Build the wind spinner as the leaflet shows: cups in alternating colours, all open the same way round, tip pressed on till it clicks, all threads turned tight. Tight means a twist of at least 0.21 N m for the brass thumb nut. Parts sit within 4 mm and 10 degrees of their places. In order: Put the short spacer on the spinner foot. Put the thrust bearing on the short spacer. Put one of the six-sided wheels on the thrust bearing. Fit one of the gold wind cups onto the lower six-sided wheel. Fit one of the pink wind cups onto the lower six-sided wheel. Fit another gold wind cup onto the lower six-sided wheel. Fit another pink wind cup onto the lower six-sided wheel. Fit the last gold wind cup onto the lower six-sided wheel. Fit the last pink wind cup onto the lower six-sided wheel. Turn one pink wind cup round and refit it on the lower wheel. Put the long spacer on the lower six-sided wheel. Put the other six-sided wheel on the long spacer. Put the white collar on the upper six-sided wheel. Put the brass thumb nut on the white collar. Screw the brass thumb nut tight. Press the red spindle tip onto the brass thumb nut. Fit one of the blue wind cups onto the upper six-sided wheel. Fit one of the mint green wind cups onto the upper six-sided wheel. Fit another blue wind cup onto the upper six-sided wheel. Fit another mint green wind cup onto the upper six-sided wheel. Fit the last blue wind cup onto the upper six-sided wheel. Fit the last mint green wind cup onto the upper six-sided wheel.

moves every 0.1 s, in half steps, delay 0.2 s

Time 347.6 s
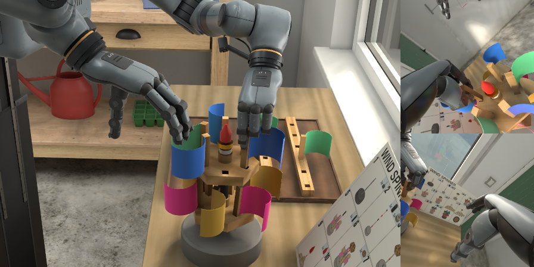C528 R480607457521598494593478471096t517487622i529606623m506607625r482607621e366532451 L523635501500600493520507598000t516466623i524444624m506455564r486457556e497606608

L503504512502474500500t505484495i499516493
L504504514500468500500
L504504516500466500500
L504504516500464500500
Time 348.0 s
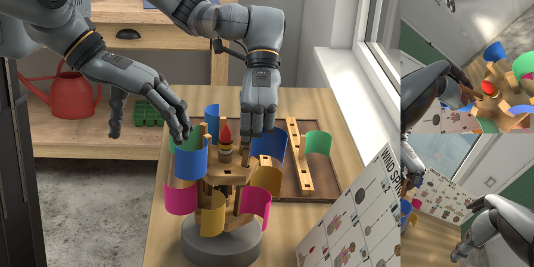C528 R480607457521598494593478471096t517487622i529606623m506607625r482607621e366532451 L524635503501600493505507600000t516465623i524445624m506455564r486457556e496608611

L504504516500462500500
L502504516502464500500
L500504516502464500500
L500504516502464500500
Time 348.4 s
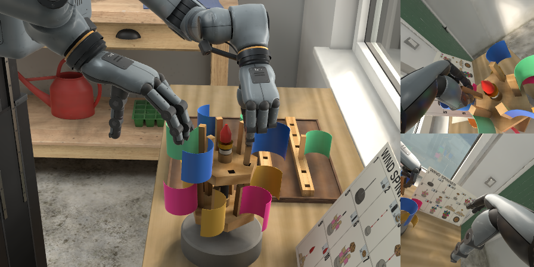C528 R480607457521598494593478471096t517487622i529606623m506607625r482607621e366532451 L525635506503600493478508597000t516466623i524445624m506455564r486457556e493612615

L500504514502464500500
L498504514502464500500
L496504515500464500500
L494504515500464500500
